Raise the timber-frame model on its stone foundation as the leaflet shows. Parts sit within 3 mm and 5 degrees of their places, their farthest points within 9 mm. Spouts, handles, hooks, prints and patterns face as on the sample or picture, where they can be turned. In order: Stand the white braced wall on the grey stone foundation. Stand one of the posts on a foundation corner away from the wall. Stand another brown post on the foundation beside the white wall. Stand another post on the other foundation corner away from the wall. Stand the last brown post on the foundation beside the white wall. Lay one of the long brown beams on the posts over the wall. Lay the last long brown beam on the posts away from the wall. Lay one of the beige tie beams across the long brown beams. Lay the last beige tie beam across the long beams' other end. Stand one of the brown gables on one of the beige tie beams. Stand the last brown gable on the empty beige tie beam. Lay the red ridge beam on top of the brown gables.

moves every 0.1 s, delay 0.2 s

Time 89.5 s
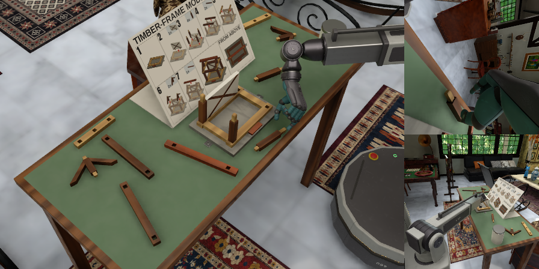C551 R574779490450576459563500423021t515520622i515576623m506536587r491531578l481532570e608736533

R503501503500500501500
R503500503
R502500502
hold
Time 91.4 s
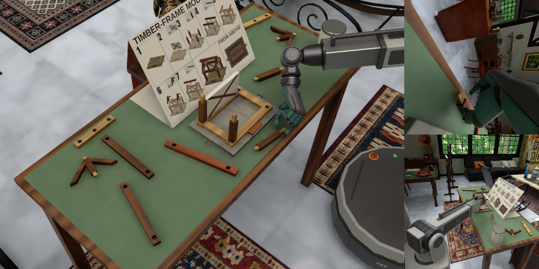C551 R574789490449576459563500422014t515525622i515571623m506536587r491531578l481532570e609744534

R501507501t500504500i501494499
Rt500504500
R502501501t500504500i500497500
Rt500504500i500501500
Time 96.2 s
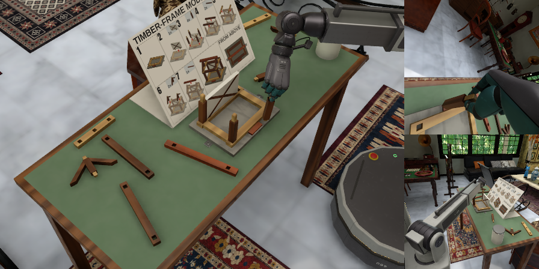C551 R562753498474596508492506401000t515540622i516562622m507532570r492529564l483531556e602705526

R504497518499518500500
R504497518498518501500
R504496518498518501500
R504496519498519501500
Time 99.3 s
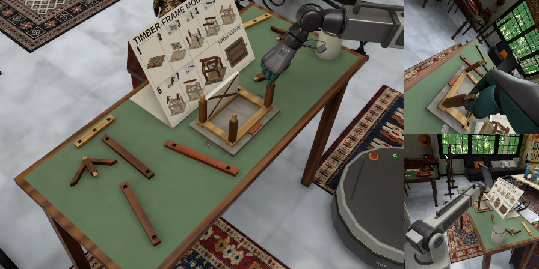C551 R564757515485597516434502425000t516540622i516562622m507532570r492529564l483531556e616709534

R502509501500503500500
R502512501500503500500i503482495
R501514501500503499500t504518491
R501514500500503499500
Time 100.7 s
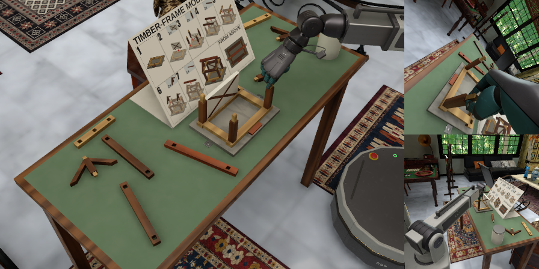C551 R564760515485598517429501430000t514542621i516563622m507532570r492529564l483531557e617712532

R503504502
hold
R502505502
hold
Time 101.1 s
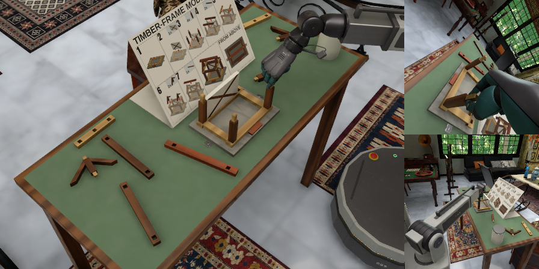C551 R564760515485598517429501430000t514542621i516563622m507532570r492529564l483531557e618712533

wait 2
R501503501t502509497i502490498
R501501501t500501500i500501500r500500499l500500499
R501500501t500499500r500500501l500500501
R502498501r499500500l500500501
R502494501t500499499i500501500r499500500l500500501
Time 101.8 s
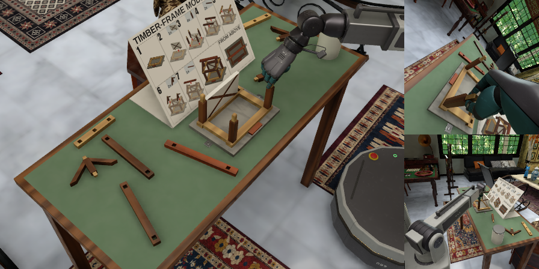C551 R564760515486598517429502430000t514540621i516564623m507532570r492529564l482531556e618712533

R502489501500499500500r500500499
R501485502501497500500t500495500i499505500m500500501r501500500
R499485503502494500500t500487501i499510500m500500503r500500503l501500505
R497487506503490500500t501483501i500513500m500502510r500499506l501499507
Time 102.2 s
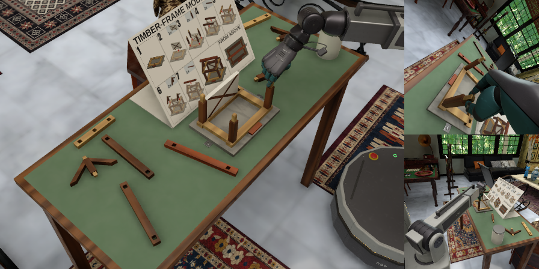C551 R564756516486597517430502429000t514539621i515566623m507532570r492529565l482531557e618709533

R495490509504487501500t501485501i500510500m500501507r499502509l500500506
R494494514504484501500i500504500m500503511l500501509
R494497519504482501500i500500499r500502505l500502507
R495499524504481502500t500498500i500498500m499502507r500501503
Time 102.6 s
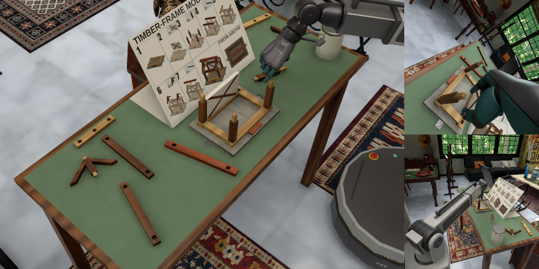C551 R562752519481596520444506418019t515522622i515578623m507534579r491530573l482531564e613704537

R497500529503480503500i500498500r500501503
R500502533503480504500l500501502
R503504536502481504500m500501501
R508506539502481504500l500500502
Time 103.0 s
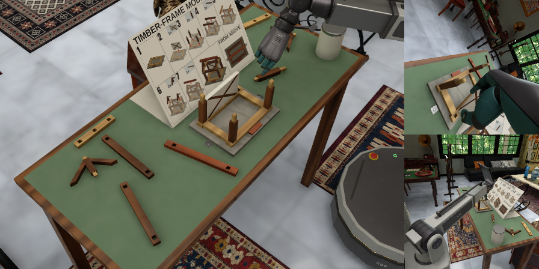C551 R560752530472594518469509405021t515520622i515576623m506536586r492532578l482532569e608704549

R511509541501481505500l500500501
R516512541500481506500
R520515541499481506500
R524518539499482507500
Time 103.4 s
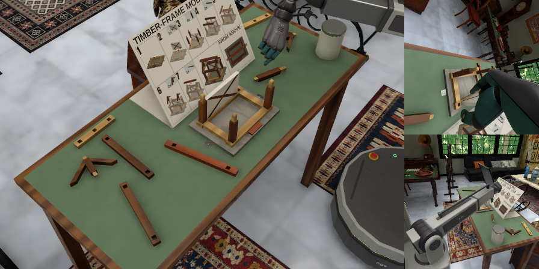C551 R563755546461591510495509401021t515520622i515576623m506537587r491532578l482532570e610708566

R526522537498482507500
R527525533496482508500
R526529529495483508500
R524531523494484508500
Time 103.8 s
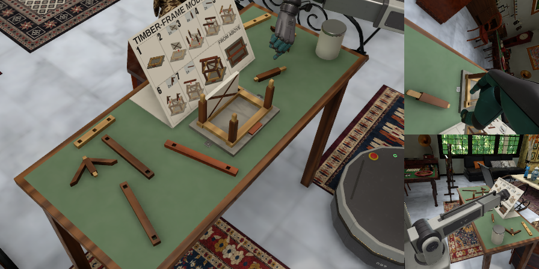C551 R573763560450587496520507402021t515520622i515576623m506537587r491532578l482532570e617717583

R521532518494484508500
R516529513494486507500
R512524509495489506500
R508517505497493503500
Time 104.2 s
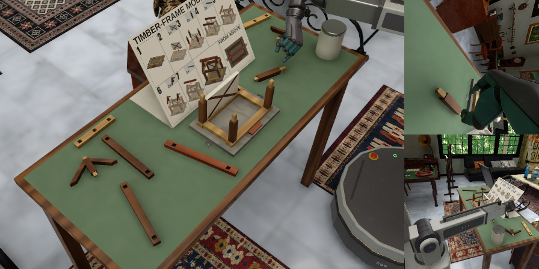C551 R581776567443579477541502409021t515520622i515576623m506537587r491532578l482532570e622732595

R505510502498496502500
hold
hold
R501501501
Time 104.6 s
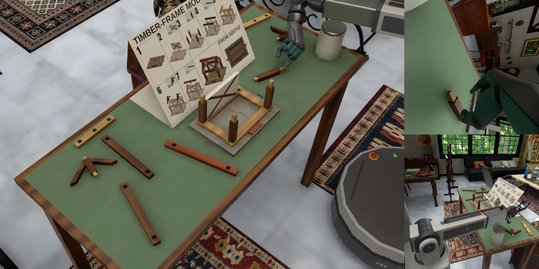C551 R583780568442576470547501412021t515520622i515576623m506537587r491532578l482532570e622738598

hold
hold
hold
R502506501t500503500i500491499
R502512501t500505500i500490499
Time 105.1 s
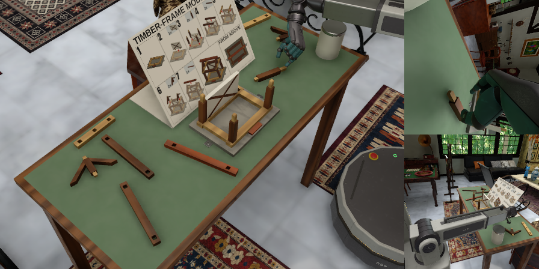C551 R583781568442576470547501412021t515520622i515576623m506537587r491532578l482532570e622738598

R501518500500500499500
R501521500t500504500i500498500
R501520501t500504500
R501516501t500504500i500500501
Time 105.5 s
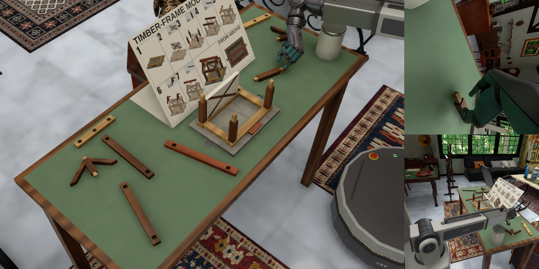C551 R583788568443576470547500412012t515525622i515567623m506537587r491532578l482532570e622743597

R501511501t500504500i500498500
R501507500t500505500i500497500
Rt500505500i500496499
Rt500504500i501495499
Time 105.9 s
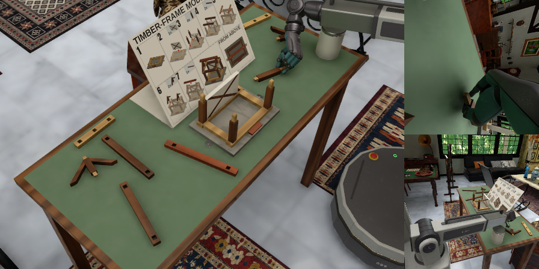C551 R583792568443576470547500412007t515529622i515566623m506537587r491532578l482532570e622747597

Rt500504500i501497500
Rt500504500i500502500
Rt500504500
Rt500504500i500499500
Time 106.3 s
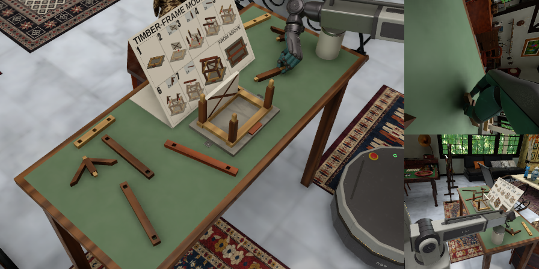C551 R583792568443576470547500412000t515535622i516563622m506537587r491532578l482532570e622747597

Rt500504500i501496499
Rt500504500
Rt500500499i499500500
Rt500505497i500496499m500499499r500499498l501500499
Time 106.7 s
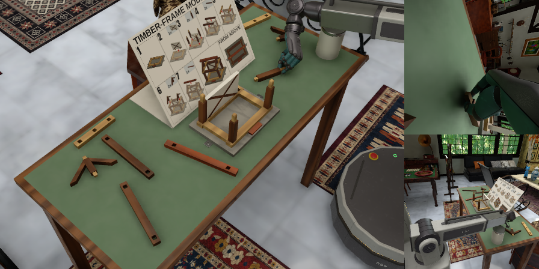C551 R583792568443576470547500412000t515538623i516562622m506537587r491532578l482532570e622747597

R502499501t501509496i501491498m500498496r500499496l501499497
R501494501501500498500t500507497i501492498l502499496
R500488500502500497500t501505499i501495499m500498496r500499496l502499496
R497480499503500495500t500503499i500496499m501498496r500499496l501499496
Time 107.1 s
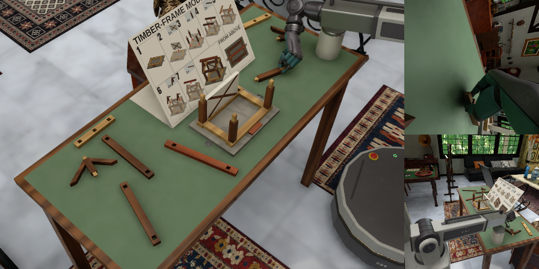C551 R583791568444578471547500412000t515538621i516561622m506535584r492531575l483531567e621746597

R495474498503500494500i500498500m501498496r500499496l501500497
R492471496504500493500t500502499r500499496
R490471494504500493500i500498500m500500498l500501500
R486471492504500492500m500501500r500500499l500501502
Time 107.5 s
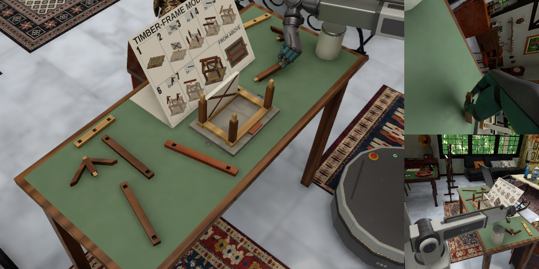C551 R581782567450583474547501412000t515538621i516562622m507533580r492530572l483531563e616736595

R483473492504500492500t500502500i500499500r500500501
R480475490504500492500m500501502l500500503
R479478489504500493500t500501500
R480479489503500494500r500500501l500500502
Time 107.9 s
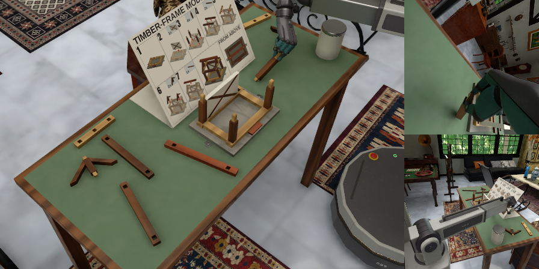C551 R573769563462590480547500412000t515537622i516562622m507534581r492530573l482531565e605724590

R482480490503500494500m500500501
R487480493502500496500t500503499m500500501l501501502
R492482496501500498500
R498487499501500499500
